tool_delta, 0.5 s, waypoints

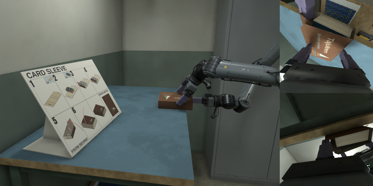R 294 339 1116, -98 0 18, -18 -9 -98, 1. L 214 298 1040, -47 79 41, -16 37 -91, 94. Base. Camera 359, 0 26 97, 100 0 0

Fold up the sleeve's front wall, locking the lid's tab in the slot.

R499501500500500497500 L502499504492500505500 B500500500
